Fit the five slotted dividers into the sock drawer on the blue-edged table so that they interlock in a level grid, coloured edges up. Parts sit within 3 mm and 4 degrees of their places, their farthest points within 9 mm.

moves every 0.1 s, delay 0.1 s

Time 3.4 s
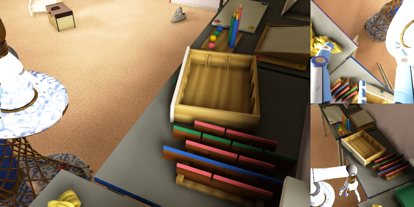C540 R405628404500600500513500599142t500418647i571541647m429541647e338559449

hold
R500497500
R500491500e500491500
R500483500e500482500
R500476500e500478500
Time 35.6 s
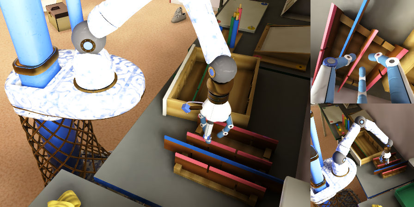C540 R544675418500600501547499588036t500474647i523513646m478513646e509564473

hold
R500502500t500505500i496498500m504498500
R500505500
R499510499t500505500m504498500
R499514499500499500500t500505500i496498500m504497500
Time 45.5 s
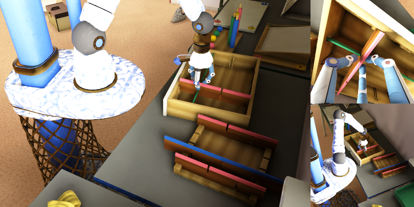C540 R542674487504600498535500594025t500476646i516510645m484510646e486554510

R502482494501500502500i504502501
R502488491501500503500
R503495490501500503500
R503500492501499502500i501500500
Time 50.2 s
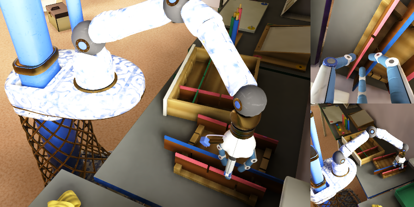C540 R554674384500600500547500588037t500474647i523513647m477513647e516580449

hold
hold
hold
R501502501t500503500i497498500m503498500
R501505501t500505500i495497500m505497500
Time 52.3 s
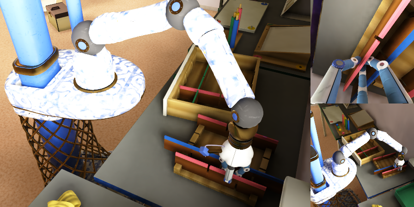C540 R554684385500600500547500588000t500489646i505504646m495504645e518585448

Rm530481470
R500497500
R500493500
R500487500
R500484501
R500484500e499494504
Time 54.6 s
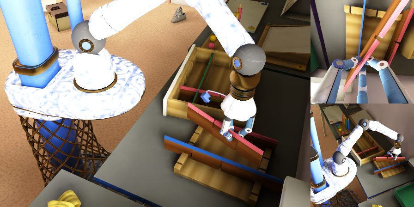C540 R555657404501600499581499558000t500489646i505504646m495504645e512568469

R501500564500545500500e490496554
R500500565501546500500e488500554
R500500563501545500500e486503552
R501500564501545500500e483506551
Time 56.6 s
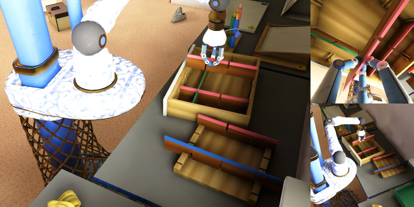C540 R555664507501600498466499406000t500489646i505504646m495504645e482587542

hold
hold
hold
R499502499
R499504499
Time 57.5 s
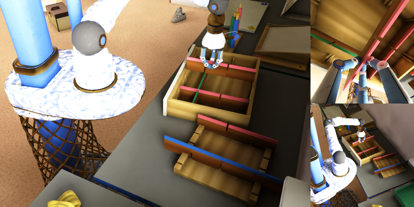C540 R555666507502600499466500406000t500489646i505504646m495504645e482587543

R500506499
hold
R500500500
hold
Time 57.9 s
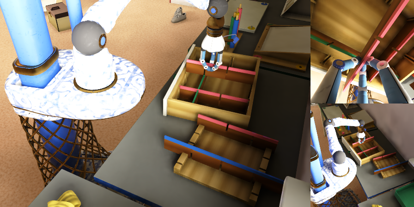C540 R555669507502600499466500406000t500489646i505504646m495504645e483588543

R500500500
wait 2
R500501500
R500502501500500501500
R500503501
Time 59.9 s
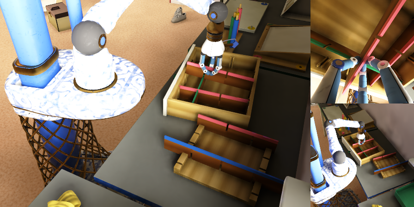C540 R555674507501600499466499406004t500487647i507505647m494505646e484592543

R500494501t500495499i506503499m494503499
R500488500t500488500i512506500m486507500
R499482501t500488500i515508500m483508500
R499479502t500493501i511505501m488505501
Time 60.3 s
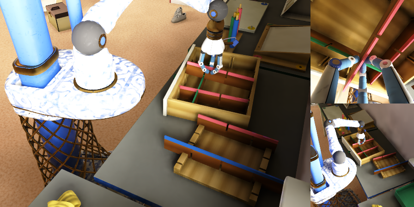C540 R555671507501600499466499406015t500481646i512508646m489508645e483590543

R498482505m495502501
R497487509501500501500
R496494510
R497499509501500500500
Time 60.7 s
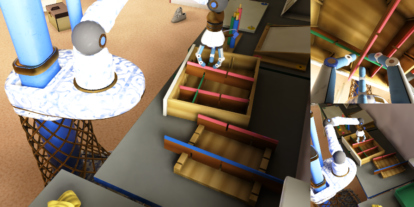C540 R554664510501600499466500406036t500474647i522513647m477513646e481586543

R498503505501500500500e498504503
R499505501
R500505500
R500504500
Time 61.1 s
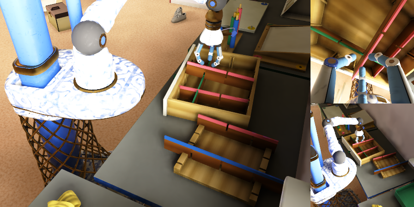C540 R553665512501600500466501406036t500474647i523513647m478513647e479587544

R500507500
R500511499
R500513499
R500513500m499501501
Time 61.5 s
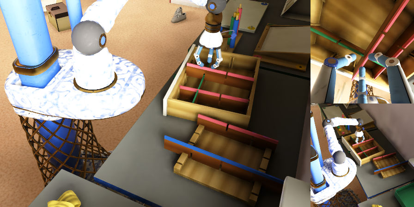C540 R553668512500600500466500406035t500474647i523513647m478512646e480588544

R500514500
R501515500
R501516500
R500514500
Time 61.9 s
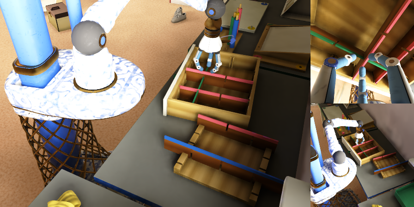C540 R553673512500600500466500406035t500474647i523513647m478513646e481590544

R500513500e501509503
R500511500
R500508500
R500507500m499501501
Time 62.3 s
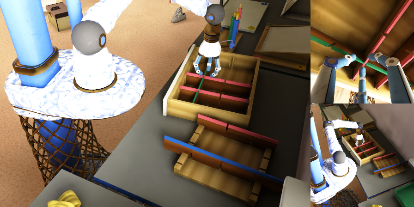C540 R553678512500600500466500406036t500474647i522513646m478513646e482593545

Ri500501500
hold
Ri500501501
hold
R500506500
R500502500
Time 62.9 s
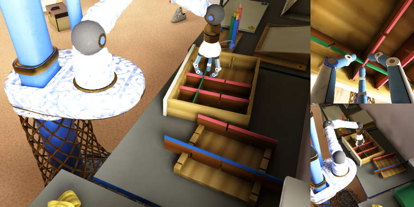C540 R553678512500600500466500406036t500474647i523512646m478513646e482593545

R500498500i500502501
R501491499m499501502
R501485495i499500500
R504483485500501500500i500499500m501499500
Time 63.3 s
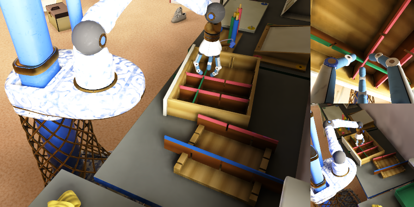C540 R553675512500600500466500406037t500474647i523514647m476514648e482592545

R509484473m501499499e514494490
R514488458500502500500e525498484
R517494446500503500500e533499477
R520497439500503500500e539501470
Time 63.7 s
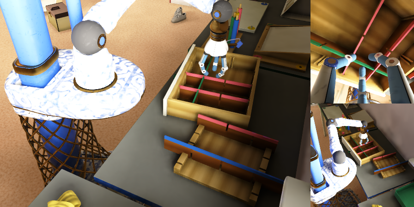C540 R558669498501600500464500407036t500474647i523513647m478513647e488589540

R520499439500502500500e539503467
R519500438499502500500e538504464
R519500438499503500500e536506461
R520501438500503499500e534507457
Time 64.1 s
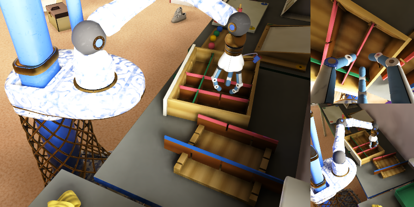C540 R566669471500600500461500408036t500474647i523513647m478513647e505590526

R520501439500503499500e531508454
R520503437499503499500e529511451
R520506438499503499500e526514449
R518508446500502499500e520513451
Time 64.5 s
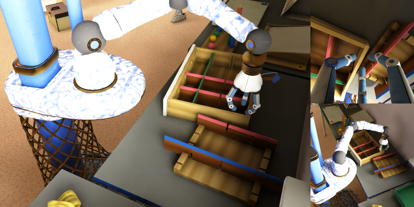C540 R575670444500600500456500410036t500474647i523513647m478513647e519594505

R515510453500502499500e515513455
R511509467e509512469
R507507481499501499500
R503504492
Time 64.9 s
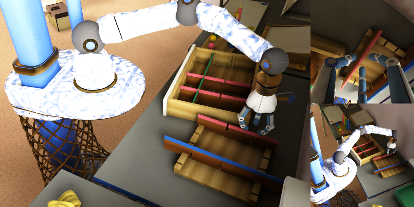C540 R581674426500600500454500411036t500474647i523513647m477513647e526600486

hold
R500501500
R500500501500500500500
hold
hold
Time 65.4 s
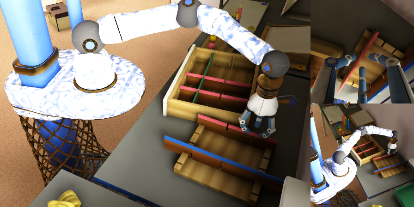C540 R581675425500600500454500411036t500474647i523513647m477513647e526601484

R499502500t500504500i497498500m503498500
R499505500t500506500i495497500m505497500
R498509500t500506500
R498513500t500506500i495497500m505497500
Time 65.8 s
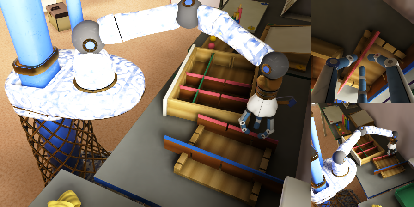C540 R581677425500600500454500411028t500479647i520511647m480511647e526601484

R499516500t500506500i495497500m505497500
R500516500t500506500i495497500m505497500
R500511500t500506500i495497500m505497500
R500505500t500506500i495497500m506497500
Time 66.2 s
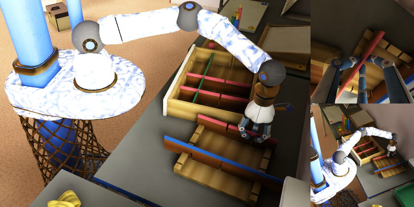C540 R581683425500600500454500411015t500486647i514508647m486508647e527604484

R500502500t500506500i495497500m506497500
Rt500501499i495497499m506497499
Ri494496499m500499499
Ri494496499
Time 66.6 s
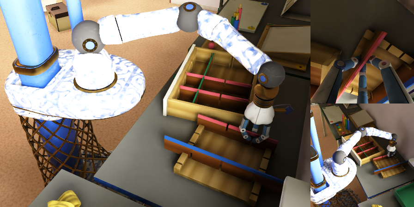C540 R581684425500600500454500411007t500488648i510506647m491506648e527605484

Ri495496499
Rt500512494i488492492m515491492
Rt500523486i477485479m527484480
Rt500531479i470480468m534480469
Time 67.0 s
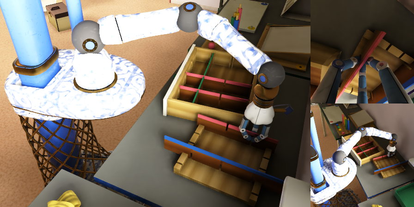C540 R581684425500600500454500411002t500488647i505504647m493505646e527605484

Rt500529480i469481469
Rt500528481i470481470m531481471
hold
R499497500
R499493500
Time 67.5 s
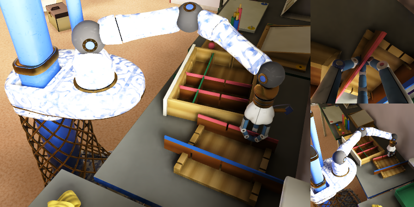C540 R581684425500600500454500411000t500490646i505504646m495504645e527605484

R500487500
R500484499
R499485500e499495501
R500487500e499497501
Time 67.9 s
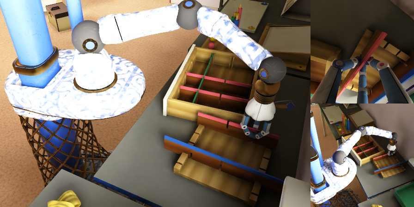C540 R580679425500600500454500411000t500490646i505504646m495504645e526602484

R500493500
hold
hold
hold
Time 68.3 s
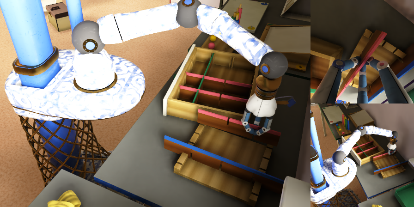C540 R580676425500600500454500411000t500490646i505504646m495504645e526601484

R500496500
R500491500
R500480500
R500469501
R499464503500498500500
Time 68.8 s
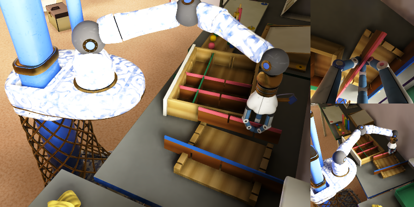C540 R581672425500600500454500411000t500490646i505504646m495504645e526599484

R498467507500494500500e495484505
R496476517500486500500e494487515
R494487527500477500500e492488523
R492494538500467501500e488487531
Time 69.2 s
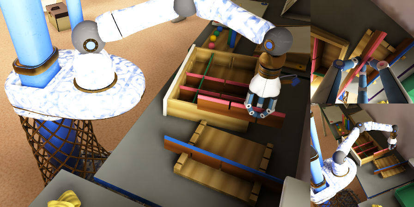C540 R580658429501600500463500407000t500490646i505504646m495504645e523591488

R490498547500460501500e483485538
R489500554499454500500e478482541
R488500556499452500500e475483539
R489500557499451501500e473483535
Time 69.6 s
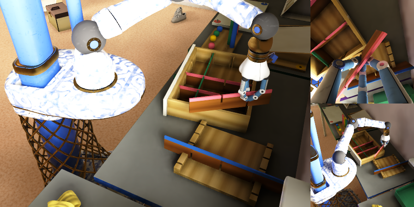C540 R576657448502600499520499402000t500490646i505504646m495504645e516585504

R489500557499451501500e472484532
R488499556499451501500e472485528
R488499557499450501500e470485525
R489500557499450501500e471485521
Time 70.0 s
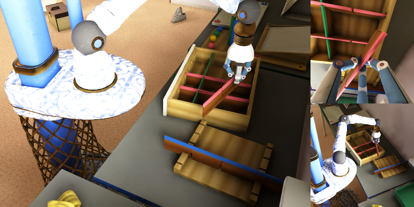C540 R571657473502600499581497441000t500490646i505504646m495504645e503577518

R489500557499451501500e471486518
R489499557499451500500e473487515
R488499557499451500500e474489512
R488500556498452501500e477491510
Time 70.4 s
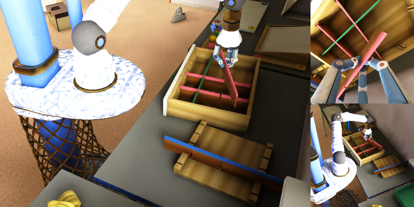C540 R566657498504600499599497513000t500490646i505504646m495504645e491571527

R489500556498452501500e480492508
R490500552498455501500e483494507
R491501546499460500500e487497506
R492504537499468500500
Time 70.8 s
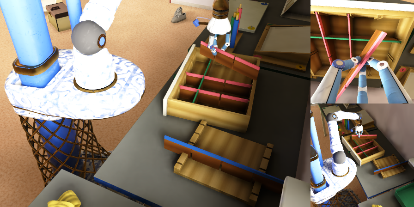C540 R561657522504600498567499574000t500490646i505504646m495504645e482568531

R494507526499477500500
R497510515500487500500
R499512507500494500500
R500511502500498500500
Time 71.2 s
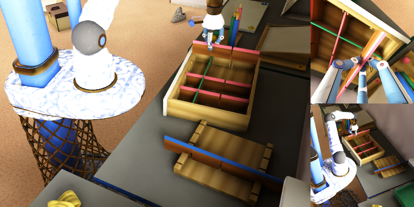C540 R558660534504600498535500593000t500490646i505504646m495504645e479568532

R500509500
R500505499
R500502499
hold
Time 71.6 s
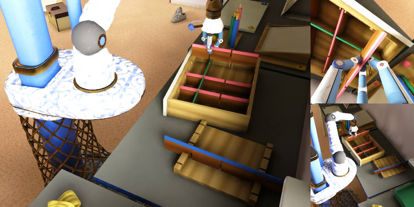C540 R558664535504600498534500594000t500490646i505504646m495504645e480570533

R500500500
hold
hold
R501501500
R501503499
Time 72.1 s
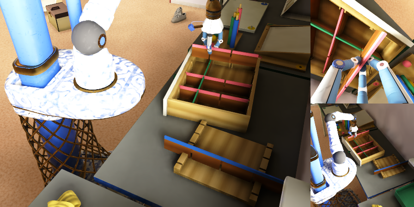C540 R558665535504600498534500594000t500490646i505504646m495504645e480570533

R501504499501500500500
R501504499
R500506499
R500508500
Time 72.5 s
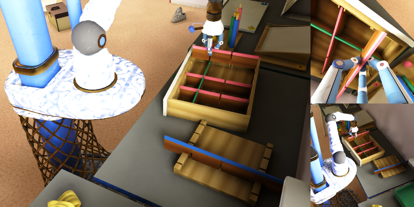C540 R558667534504600499534499594000t500490646i505504646m495504645e481571533

R500506500
hold
hold
hold
R500502500
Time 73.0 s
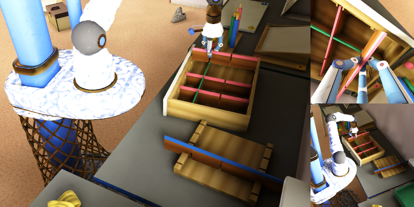C540 R558669534504600499534499594000t500490646i505504646m495504645e482571533

R500504500499500501500
R500505500
R500505500
R500506500e500506504
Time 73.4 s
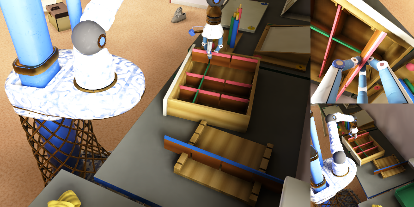C540 R558671534503600498534501594000t500490646i505504646m495504645e483573534

R500508500
R500510500
R500511499m530481471
R500511500
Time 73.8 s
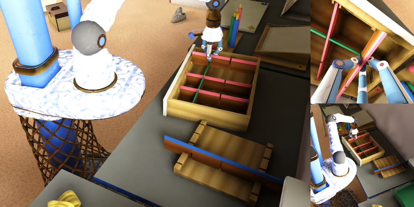C540 R558674534503600498534501594000t500490646i505504646m495504645e483575535

R500508500
R500504500
hold
hold
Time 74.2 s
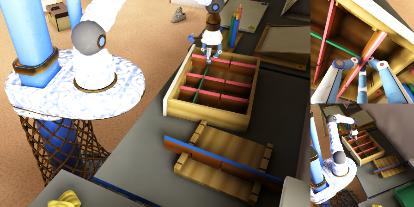C540 R558677534503600498534501594000t500490646i505504646m495504645e484577535

hold
Rt500522487i476485479m524485480
R500500500t500508496i491494494m509494494
Rt500499500i501500500m499500500
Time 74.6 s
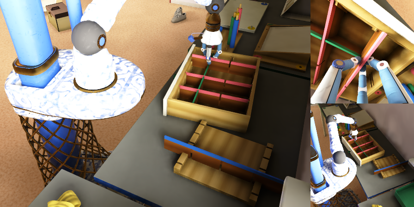C540 R558677534503600498534501594000t500489646i505504646m495504645e484577535

Rt500499500i501500500m499501500
Rt500499500i501501500m499501500
Rt500498499i501501499m499501499
R500495499t500495499i506503499m495502499
R500489499t500488500i512506500m489505501
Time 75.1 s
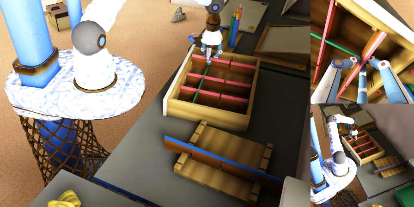C540 R558677534503600498534501594006t500486647i507506646m493506646e484577535

R500483498t500488500i514507500m486506501
R501481497t500492500i511505501
R502484494501500502500
R503489491501500503500m497502501
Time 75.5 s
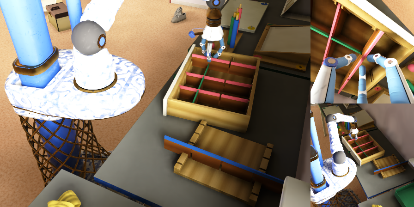C540 R559671534504600498534500594032t500474646i520512646m481511646e483573534

R503495491501500502500t500500501
R503500492501500502500
R502503495
R501505497e502505502
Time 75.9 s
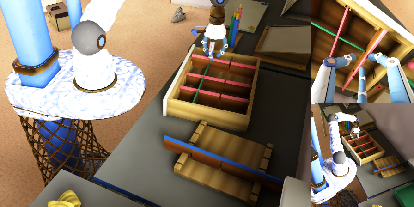C540 R560668530500600500534500594036t500474647i522513646m478513647e486572531

R499505500
R499506500
R500509500
R500511500
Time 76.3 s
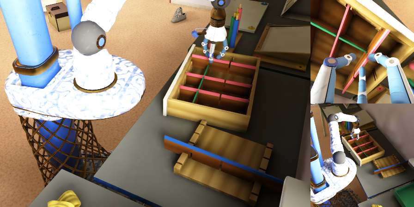C540 R560670529500600500534500594036t500474647i522513646m478513647e487573531

R500512500
R500513500i502501501
R500513500
R500511500
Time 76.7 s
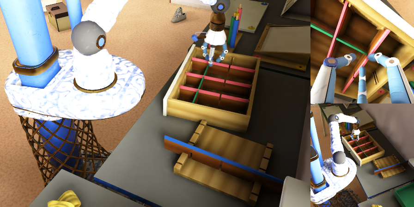C540 R560675530500600500534500594035t500474647i522512646m478513647e488575532

R500509499m499500500
R500507499i502501502
Ri502501501
Ri502502502
